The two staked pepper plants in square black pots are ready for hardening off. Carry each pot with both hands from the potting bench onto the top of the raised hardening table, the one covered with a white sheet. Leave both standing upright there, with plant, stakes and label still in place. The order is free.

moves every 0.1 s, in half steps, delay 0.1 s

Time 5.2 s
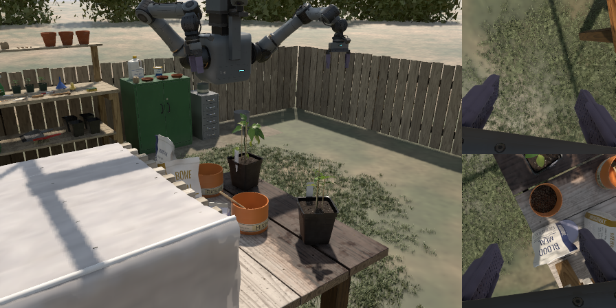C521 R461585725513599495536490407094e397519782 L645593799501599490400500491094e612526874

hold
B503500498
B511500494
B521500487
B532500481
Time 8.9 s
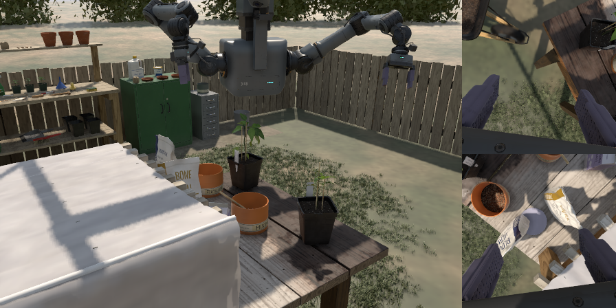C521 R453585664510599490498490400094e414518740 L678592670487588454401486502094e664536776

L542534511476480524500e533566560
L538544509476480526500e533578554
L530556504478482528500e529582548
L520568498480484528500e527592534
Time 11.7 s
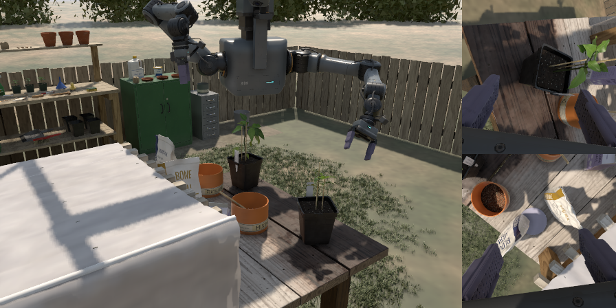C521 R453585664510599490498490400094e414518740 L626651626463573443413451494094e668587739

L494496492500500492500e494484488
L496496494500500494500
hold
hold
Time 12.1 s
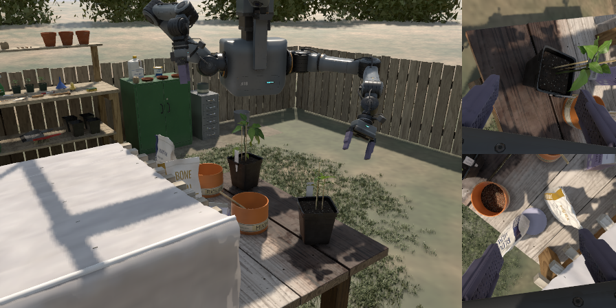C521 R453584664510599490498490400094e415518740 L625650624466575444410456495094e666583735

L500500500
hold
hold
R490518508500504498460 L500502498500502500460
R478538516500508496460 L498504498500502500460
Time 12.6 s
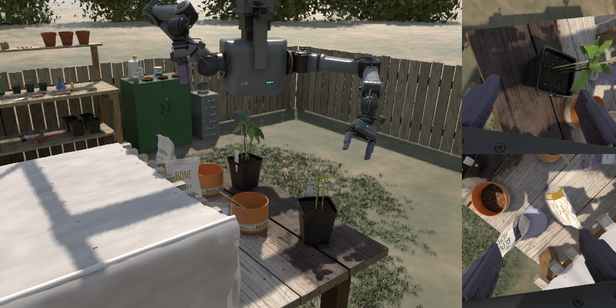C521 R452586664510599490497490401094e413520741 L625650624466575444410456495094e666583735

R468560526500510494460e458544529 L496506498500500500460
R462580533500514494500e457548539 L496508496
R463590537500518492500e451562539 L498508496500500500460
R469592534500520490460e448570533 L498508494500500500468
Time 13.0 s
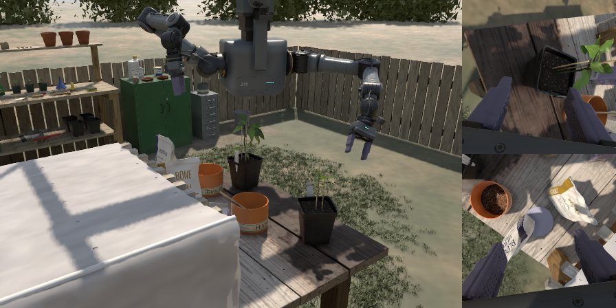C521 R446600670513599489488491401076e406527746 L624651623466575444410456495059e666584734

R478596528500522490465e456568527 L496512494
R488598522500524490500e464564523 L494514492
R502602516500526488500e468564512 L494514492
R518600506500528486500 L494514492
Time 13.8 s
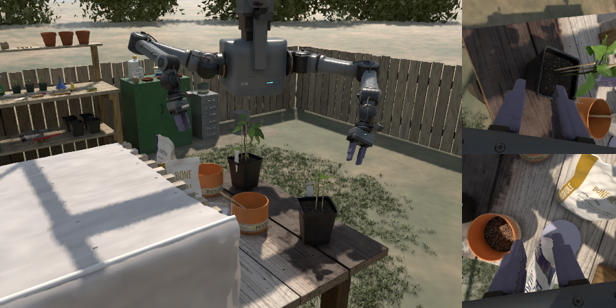C521 R451641673527594481448497414034e391554747 L622657620466575444410456495034e663587730

R585550459500528486500 L494514492
R587540457500526488500 L496514494
R589532453500524488500 L496512494
R589528451500524488500 L496510494
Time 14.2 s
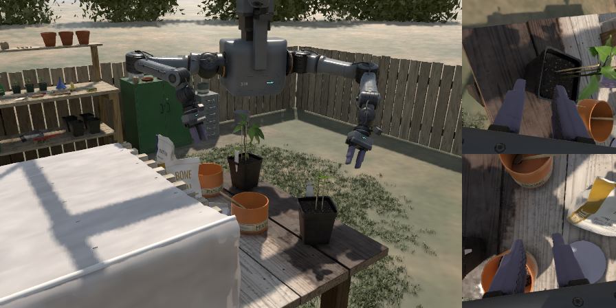C521 R473652663533591474430505428034e391581724 L620661618466575444410456495034e662588728

R591524449500524490500 L496510492
R591520449500522490500 L496512492
R591518449500522490500e565578419 L494512494
R591516449500522490500e565548423 L494512496
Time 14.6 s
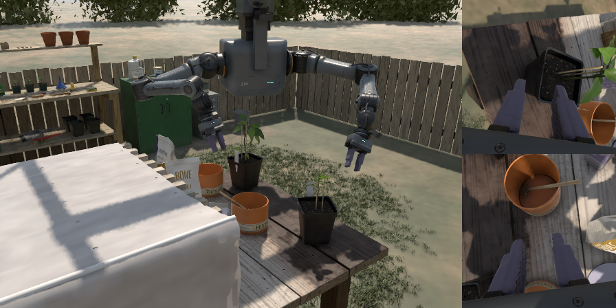C521 R493657652535588469419511442034e403604705 L619663617466575444410456495034e660590726

R591512447498520490500e569534427 L496510494
R591512447500520490500e569522431 L496510492
R591512447500522488500e573522439 L496510494
R589510445498522488500 L494510494
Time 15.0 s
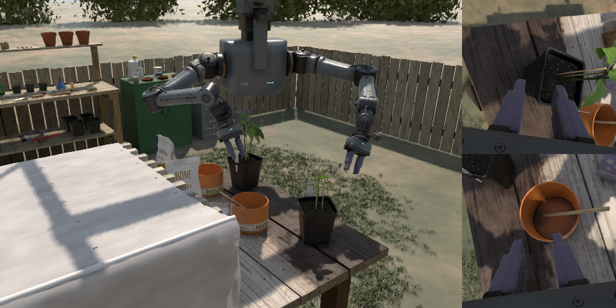C521 R513660640536585463412518455034e419610689 L618666615466575444410456495034e659591725

R589512445500522488500 L496512494
R589512445500522490500 L496512494
R589512443500524488500 L496512494
R587512443500526488500 L496512494
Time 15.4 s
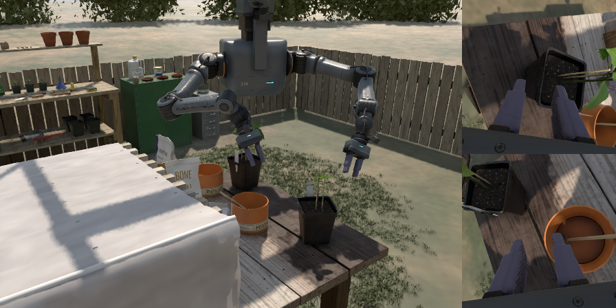C521 R530662629537583458408524469034e433615682 L618668614466575444410456495034e658592723

R585516443500526488500 L494512492
R585520441498526486500 L494512492
R581526441498526486500 L494516492
R573532443500522488500 L494518490500500498500
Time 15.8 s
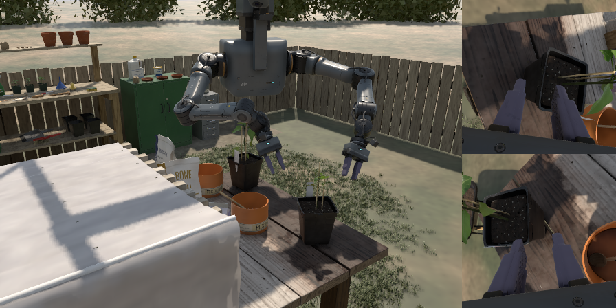C521 R550666616535579450407533487034e452620676 L616671612466575444410456495034e656594721

R553534453500514492500 L494516490
R534532467 L494514494
R514522484498500500500 L496508498
R502508496 L498502498
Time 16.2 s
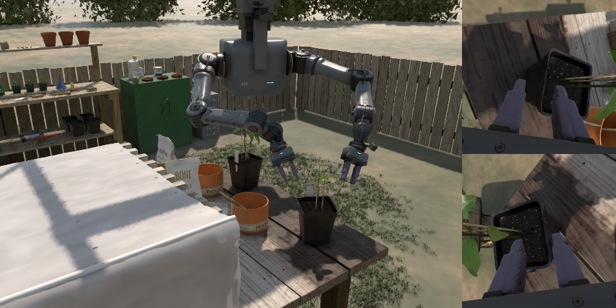C521 R560673608534578447407537495034e466622675 L615674611467576444410457495034e653596719

hold
hold
R504512496 L488510496
R510524492 L474524488
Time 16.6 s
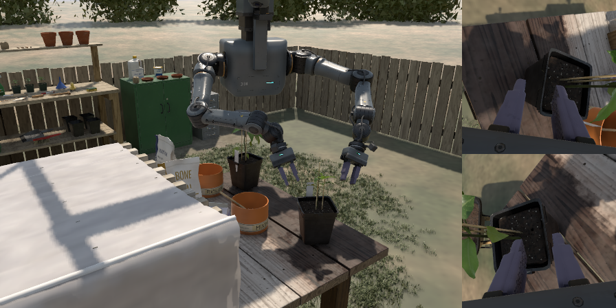C521 R561674607534578447407537495034e466622675 L614675610467576444410457495034e653596718

R514540486 L462540481498502502500
R518554480500502498500 L456554475
R520564476 L456562471
R520564474500502500500 L462562471
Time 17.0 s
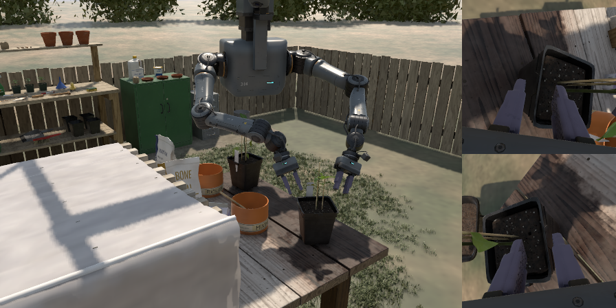C521 R565686603534578447408538496034e472624676 L605686605465575444410456496034e643603712

R518550476 L474548474
R514536484 L484534482
R508522490 L492522488500500500500
R504514494 L496514494
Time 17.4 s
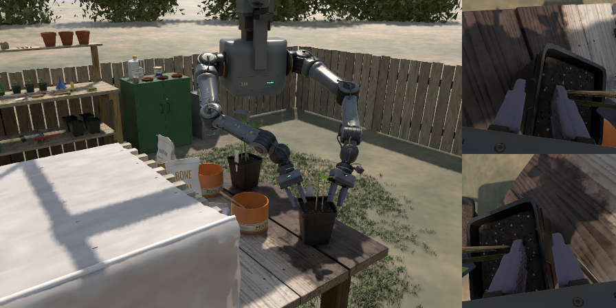C521 R567694599534578447407537496034e480625677 L601694601465575444410456496034e634608707

hold
hold
hold
R500500500500500500466 L500500498500500500466
hold
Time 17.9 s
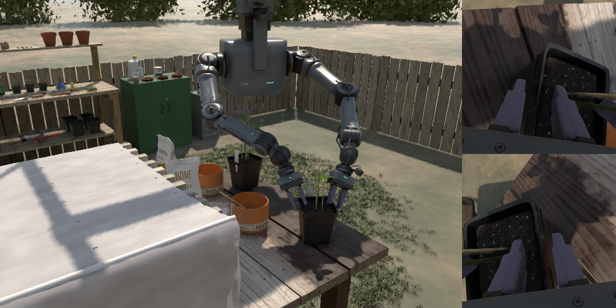C521 R568695599534578447407538496034e481625677 L601695600465575444410456496034e633609707

L500500500
hold
hold
hold
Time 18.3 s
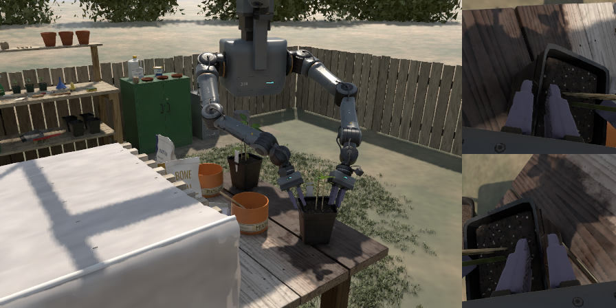C521 R568695599534578447407537496009e481625677 L601695600465575444410456496007e633609707

hold
hold
R502492500 L500492500
R502478500 L500478500
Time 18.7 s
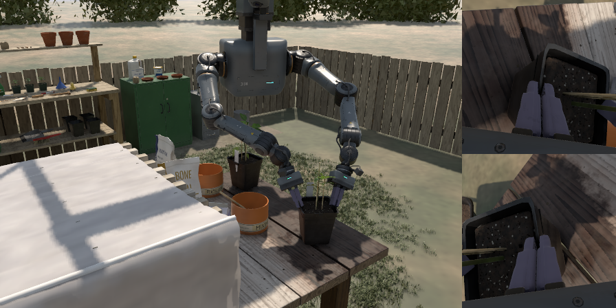C521 R567695599533578447407536496005e481624677 L601695600466575444410457497006e633609707

R500448496 L500448496
R500414492 L498414492
R498398492 L498398492e536440505
R498392494 L496392496
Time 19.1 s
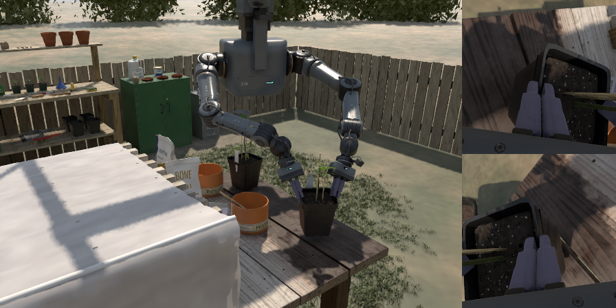C521 R567683599533578447407536496005e479622675 L600683600466576444410457496006e637603708

R494394492500498496500 L494392496498498502500
R492394490 L492394492
R488396486498498496500 L488396490498498504500
R484396484 L484396488500496504500
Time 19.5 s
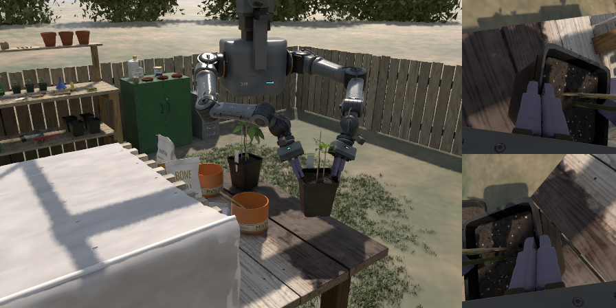C521 R565658597534578448407537495005e475612670 L598658599467576444410457495006e643588708

R478398482498498498500 L478398486
R474400480 L474400484498498502500
R468404476498498498500 L468404482498496502500
R462408473 L462408477
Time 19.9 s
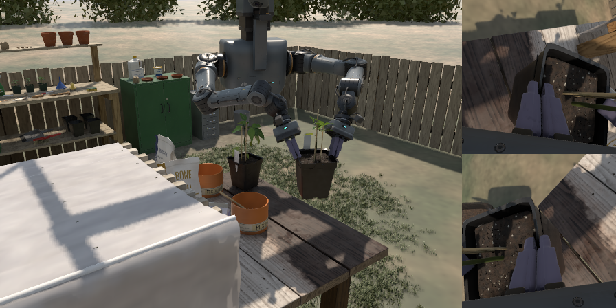C521 R560637594535578449407537493005e474602667 L593637597469576443410457493006e640578706

R451414467500498498500 L452416471
R443422463 L444424469500498504500
R435434461500498496500 L435436465500496502500
R427446455498498496500 L427448459498496502500
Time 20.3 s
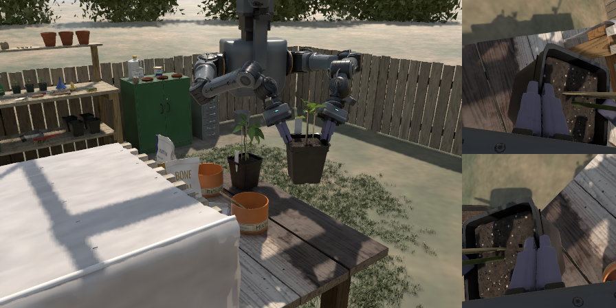C521 R548621586536578450408537491005e469592665 L580621590469576443410457491006e627570700

R431462457 L431462461
R445478467 L446476471498498502500
R466488479500500498500 L466488481
R486494490
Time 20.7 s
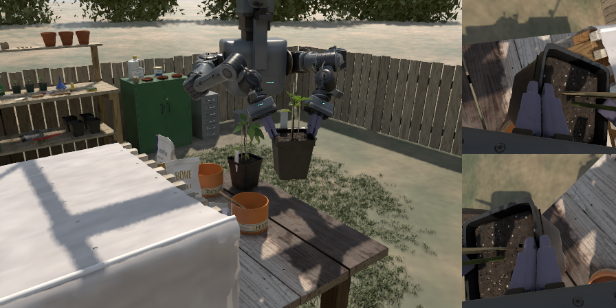C521 R536616580537578450408537489005e465588665 L569616584470576442410457490006e614567695

hold
R502496500500502496500 L502496500
R500496498
L500496498
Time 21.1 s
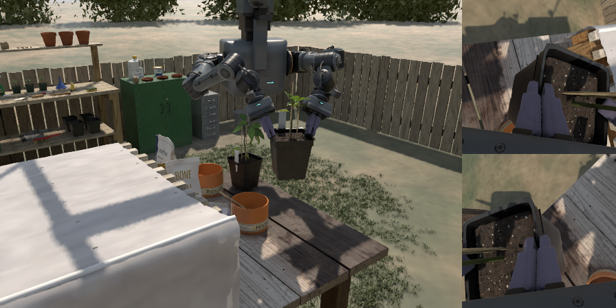C521 R535616579537578450408537489005e464588665 L568616583470575442410457490006e611567694

hold
R502486498e500492500 L502486500e506486502
R500470498e500478500 L500470500e506472502
R500454498e500464500 L500454498e504460502
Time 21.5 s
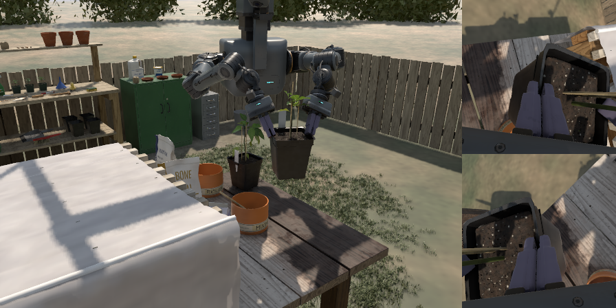C521 R535614579537578450408537489005e464587665 L568614583470576442410457490006e611566695

R500452498e500460500 L500452498e502460500
R500456498e500462500 L500456500e504464500
R500458498e498462500 L500458500e504464500
R500462498e498468500 L500464498e504466500
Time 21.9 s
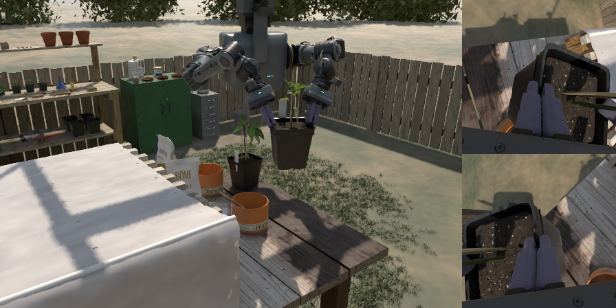C521 R535604579538578450408537489005e465578665 L568604583470575442410457490006e611557695

R500464498e498470500 L500464498e504466500
R500468500e496470500 L500466500e506468500
R500478498e494478502 L500478500e508478500
hold
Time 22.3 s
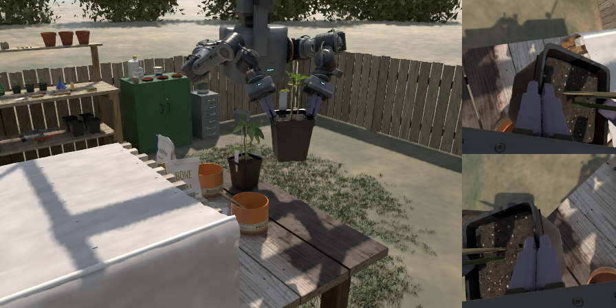C521 R535598579537578450408538490005e464571665 L568597583470575442410457490006e611549695

hold
hold
hold
hold
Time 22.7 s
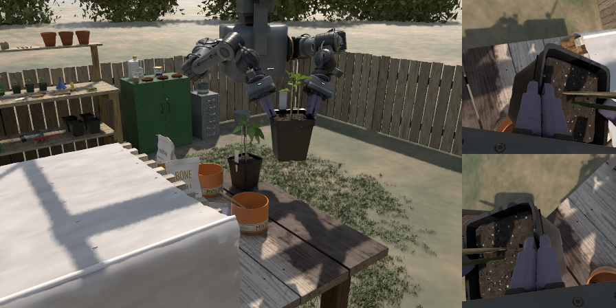C521 R535598579537578450408537489005e464570665 L568598583470575442410457490006e611548695

B503497497
B509492491
B517484483
R498494496 B525476475
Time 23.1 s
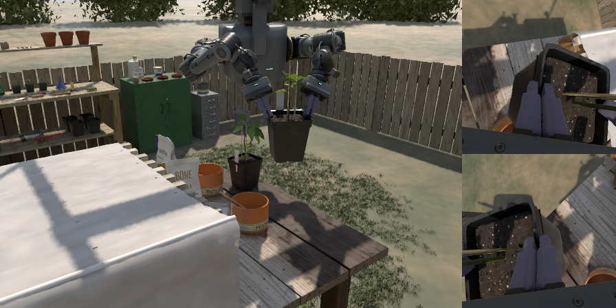C521 R528598575536578449408538492005e459570662 L561598578469576442410457492006e607548688

B532469468
B538464462
B542459458
B545456455
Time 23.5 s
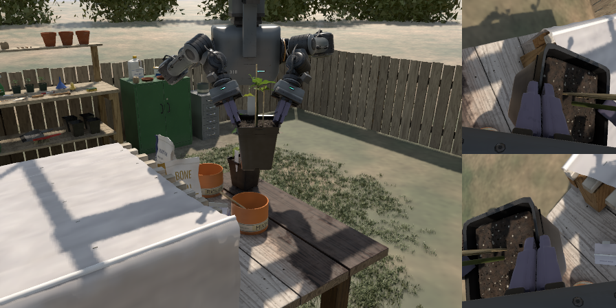C521 R494598557530578445407538502005e435570652 L527598557463575446410457502006e585548661

B546454453
B546454453
B545456454
B542459457
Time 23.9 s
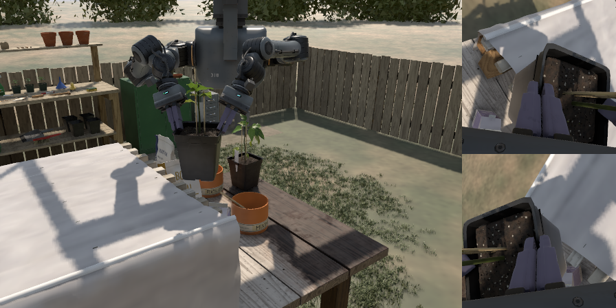C521 R447598541522578441409538515005e403570643 L480598536455575452411457515006e552548631

B538463461
B533468467
B527474473
B519482481
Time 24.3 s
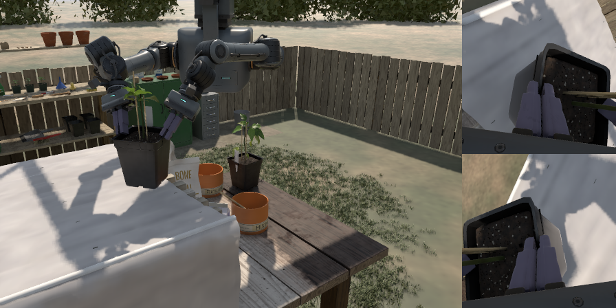C521 R412597533516578439411537525005e379570640 L444597525450575457413457525006e526548612

B511490489
hold
hold
R500514502500500498500 L502514500500500500500 B500500500
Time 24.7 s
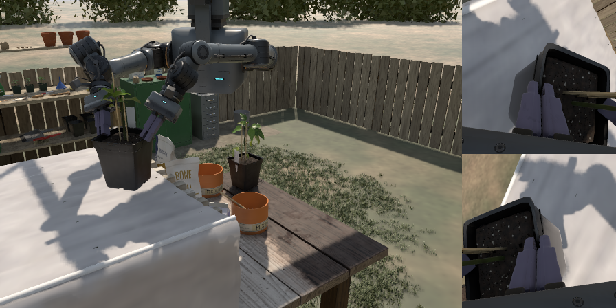C521 R406598533515578439411538527005e374570639 L437598523450575458414457526006e521548608

R498532502 L498532502
R496554502 L498554502
R500564502 L500562502
R500556500 L500556500
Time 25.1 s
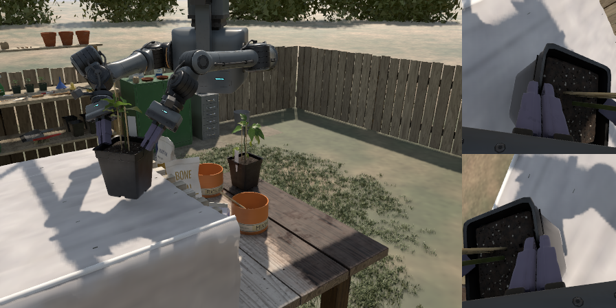C521 R405609533515578439411537527005e372577641 L437609524450576458413458526006e522554607

R498538500 L500538500
R498520498 L500520498
R500514500 L500514500
R498506498 L500506498
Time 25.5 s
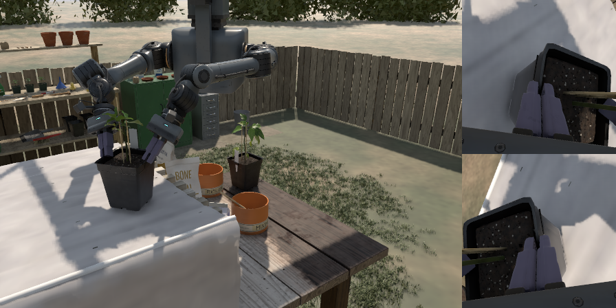C521 R405616533515578439411537527005e371580642 L437615524450576458413458526006e523558607

R500504500 L500504500
R500504500
hold
L500504500
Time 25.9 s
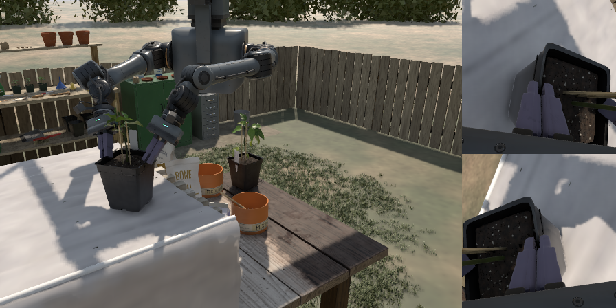C521 R405616533515578439411538526005e371581643 L437616524450575457413458527006e523558607

hold
R500506500502500500529 L500508500502500502528
hold
hold
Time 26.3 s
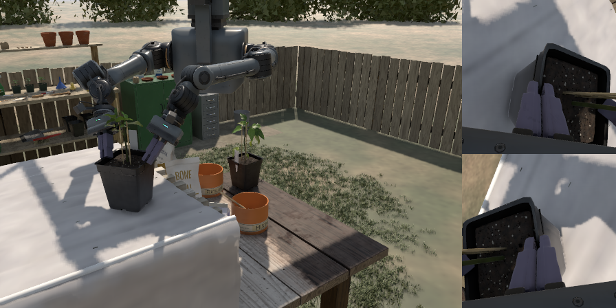C521 R405616533514578439411537526005e371581643 L437616523450575458414457527006e523558607

hold
hold
hold
L500498500500500500500
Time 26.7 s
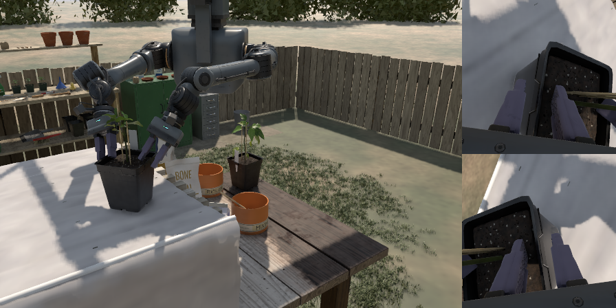C521 R405617533515578439411537527034e371581642 L437617523449575458414457526034e523559607

hold
R500498502 L500498500
R496488508 L508488504
R492474518 L516474512
R491454534 L530456524
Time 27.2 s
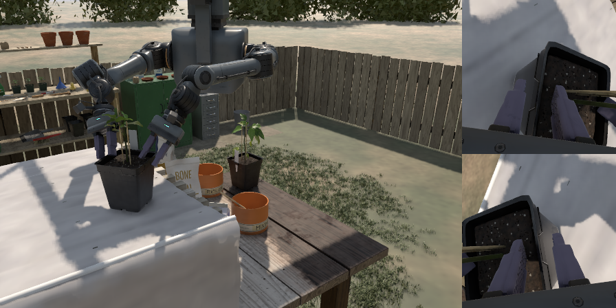C521 R404615534515578439411537527034e371581643 L438615524449575458414457526034e524558607

R489442552e462484523 L541444537
R491442564e446466533 L547442547
R495450572500500500500e441454539 L545450557
R499460580e441454545 L543460565
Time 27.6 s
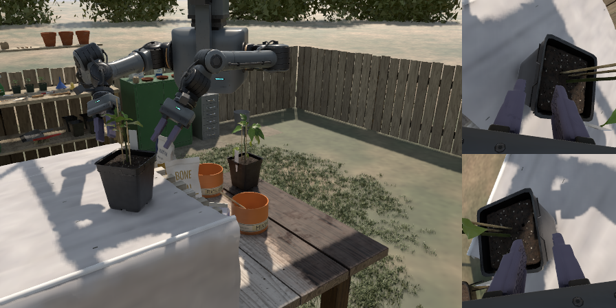C521 R402603546515578439411538526034e363576648 L447603533450575458414457526034e539553606

R505470584e441452551 L541468571
R509478586e451448549 L539478577
R511484584 L535484577
R511492570e467460543 L527490564e530498508
